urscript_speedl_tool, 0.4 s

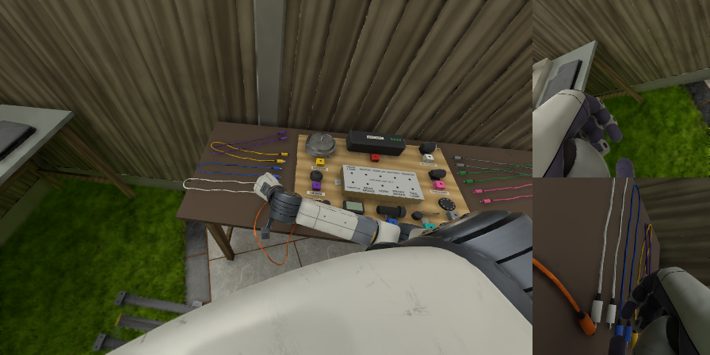R 21 627 384, 34 80 50, -83 0 56, 9, tips 18 29 106, 18 65 108, 6 43 74, -10 40 66, -21 39 60. L -563 337 66, 0 100 0, 37 0 -93, 10, tips 17 -29 107, 18 -65 108, 6 -43 74, -10 -40 66, -21 -40 59. Base. Head -22 55. Camera 1474, 0 82 57, 100 0 0

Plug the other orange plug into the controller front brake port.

speedl(in_tool([0.037, 0.000, 0.051, -0.10, -0.45, -0.08]), a=5) # right
rq_move(229) # right
set_thumb([0.000, 0.000, 0.000]) # right
set_index([0.000, 0.000, 0.000]) # right
set_middle([0.000, 0.000, 0.000]) # right
set_ring([0.000, 0.000, 0.000]) # right
set_little([0.000, 0.000, 0.000]) # right
speedl(in_tool([0.000, 0.000, 0.000, 0.00, 0.00, 0.00]), a=5) # left
rq_move(228) # left
set_thumb([0.000, 0.000, 0.000]) # left
set_index([0.000, 0.000, 0.000]) # left
set_middle([0.000, 0.000, 0.000]) # left
set_ring([0.000, 0.000, 0.000]) # left
set_little([0.000, 0.000, 0.000]) # left
set_base([0.000, 0.000, 0.000])
set_head([0.00, 0.00])
